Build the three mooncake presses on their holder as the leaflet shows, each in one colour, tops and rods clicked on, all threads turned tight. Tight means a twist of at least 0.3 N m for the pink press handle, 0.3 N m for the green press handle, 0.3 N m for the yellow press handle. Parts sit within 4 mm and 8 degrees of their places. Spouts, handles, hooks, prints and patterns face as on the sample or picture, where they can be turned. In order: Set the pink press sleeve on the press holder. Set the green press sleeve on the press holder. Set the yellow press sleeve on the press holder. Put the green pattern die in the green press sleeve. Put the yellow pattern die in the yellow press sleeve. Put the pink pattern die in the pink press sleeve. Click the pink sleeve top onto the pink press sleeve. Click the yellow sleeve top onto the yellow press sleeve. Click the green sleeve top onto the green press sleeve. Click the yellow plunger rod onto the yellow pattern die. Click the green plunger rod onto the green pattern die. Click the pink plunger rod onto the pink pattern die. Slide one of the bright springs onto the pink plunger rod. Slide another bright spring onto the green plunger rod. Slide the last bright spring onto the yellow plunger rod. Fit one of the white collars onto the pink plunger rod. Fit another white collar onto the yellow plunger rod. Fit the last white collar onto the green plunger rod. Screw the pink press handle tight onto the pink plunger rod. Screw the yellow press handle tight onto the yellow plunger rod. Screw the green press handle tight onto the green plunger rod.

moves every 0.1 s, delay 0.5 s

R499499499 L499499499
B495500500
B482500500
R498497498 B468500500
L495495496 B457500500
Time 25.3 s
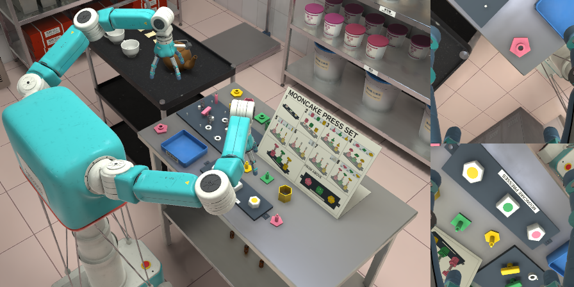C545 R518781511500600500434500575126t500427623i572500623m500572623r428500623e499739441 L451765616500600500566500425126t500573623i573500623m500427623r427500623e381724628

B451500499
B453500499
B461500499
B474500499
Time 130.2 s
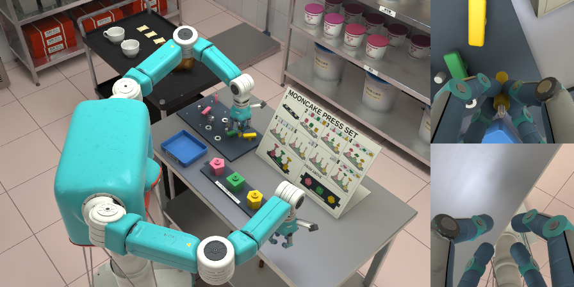C545 R550808452499600500408499460026t500480623i520500623m500520623r480500623e499755400 L523809574501600500585500448006t500509621i510500621m500490621r490500621e469740625

L507493449
L507493449500500500500
L506493449
L506493450
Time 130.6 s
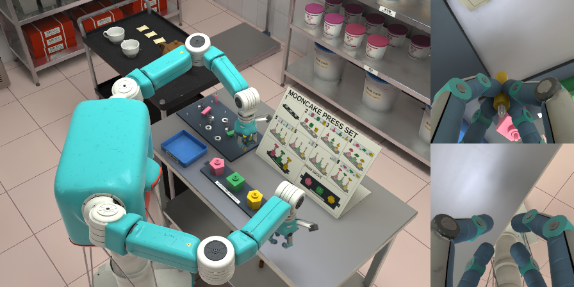C545 R550808452499600500408499460026t500480623i520500623m500520623r480500623e499755400 L526806552501600500585500448006t500509621i510500621m500490621r490500621e482740611

L506493451
L506494453
L505495463
L502496475
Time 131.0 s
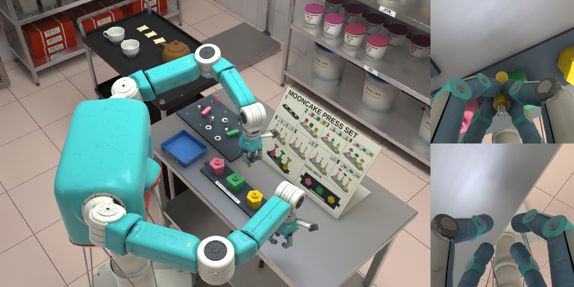C545 R550808452499600500408499460026t500480623i520500623m500520623r480500623e499755400 L530804529500600500585500448006t500509621i510500621m500490621r490500621e492740593

L500497488
L500498496
hold
hold
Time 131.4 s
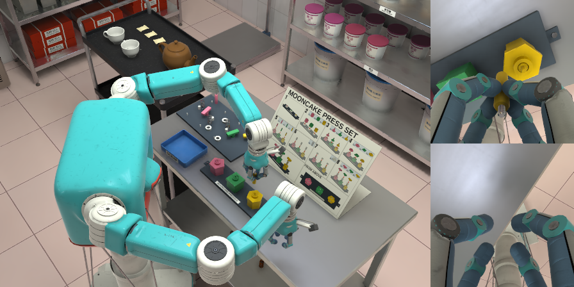C545 R550808452499600500408499460026t500480623i520500623m500520623r480500623e499755400 L533802508500600500585500448006t500509621i510500621m500490621r490500621e497740573

L499505500
L499511500
L499511500
L499508501
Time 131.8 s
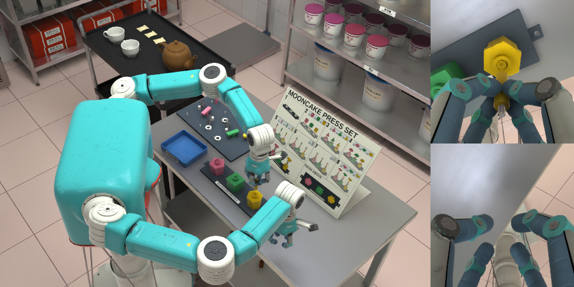C545 R550808452499600500408499460026t500480623i520500623m500520623r480500623e499755400 L534801503500600500585500448006t500509621i510500621m500490621r490500621e497741566

L499506501
L499505500
hold
L499500500
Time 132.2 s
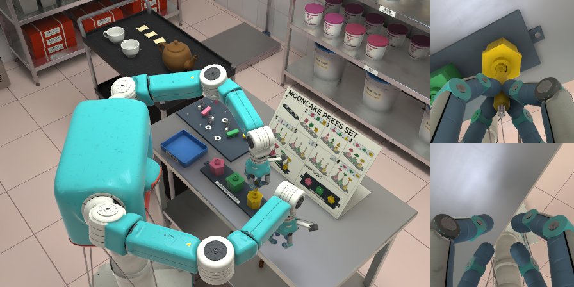C545 R550808452499600500408499460026t500480623i520500623m500520623r480500623e499755400 L534805503501600500585500448006t500509621i510500621m500490621r490500621e497742566

hold
hold
L499503500
L499507500t500481487i471500478r528500479
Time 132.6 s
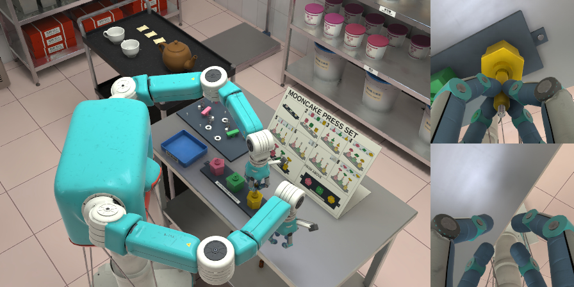C545 R550808452499600500408499460026t500480623i520500623m500520623r480500623e499755400 L534808503501600500585500448006t500509621i510500621m500490621r490500621e498744566

L499509500
L499511500
L499511501
Lt500480486r528500478
L499504501
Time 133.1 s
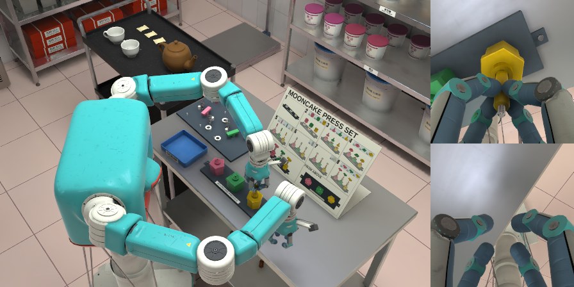C545 R550808452499600500408499460026t500480623i520500623m500520623r480500623e499755400 L534809504501600500585499448006t500509621i510500621m500490621r490500621e498745566

L499498501
L499491500
L499486500
L499484500
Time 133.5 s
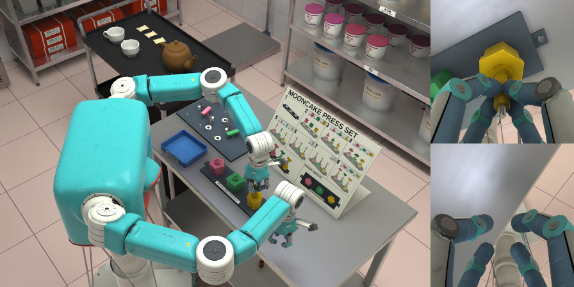C545 R550808452499600500408500460026t500480623i520500623m500520623r480500623e499755400 L534810503501600500585499448006t500509621i510500621m500490621r491500621e498745566

L499487500
hold
L499497500
hold
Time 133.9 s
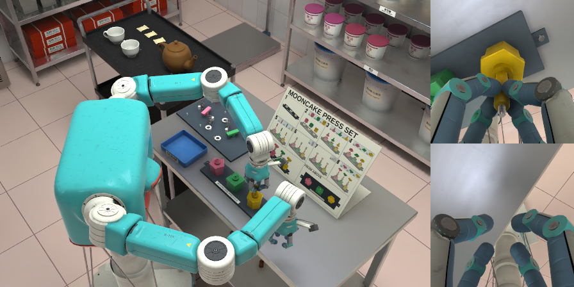C545 R550808452499600500408499460026t500480623i520500623m500520623r480500623e499755400 L534809503500600500585500448006t500509621i510500621m500490621r490500621e498745566

hold
hold
L499502500
L499506500
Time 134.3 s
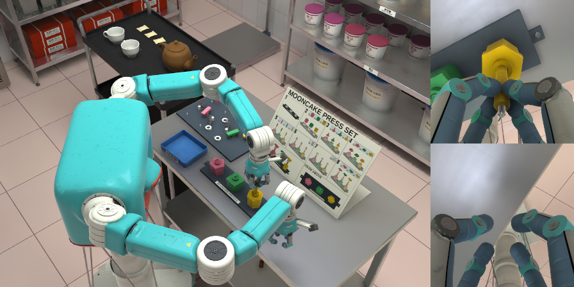C545 R550808452499600500408499460026t500480623i520500623m500520623r480500623e499755400 L534804503501600500585499448006t500509621i510500621m500490621r490500621e497742566

L499510500
L499510500
L499507500
L499504500
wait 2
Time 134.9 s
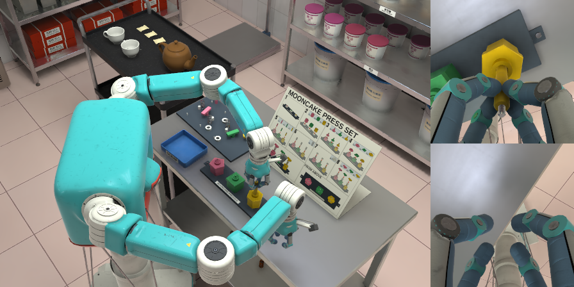C545 R550808452499600500408499460026t500480623i520500623m500520623r480500623e499755400 L534805503501600500585499448006t500509621i510500621m500490621r490500621e497743566

hold
Lt500489494i484500491m500516491r516500491
L500498500t500501500i499500500m500501500r501500500
Lt500502500i501500500m500499500r499500500
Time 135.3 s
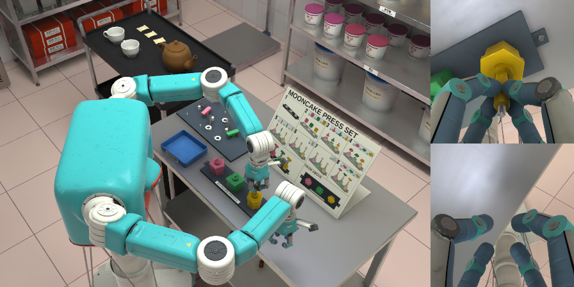C545 R550808452499600500408499460026t500480623i520500623m500520623r480500623e499755400 L534809503501600500585500448006t500509621i510500621m500490621r490500621e498745566

L499496500t500502500i502500500m500498500r498500500
L499487500t500503499i503500499m500497499r497500499
L499476501t500507500i507500500m500493500r493500500
L498468507t500507501i508500501m500492501r492500501
L497467516t500506501
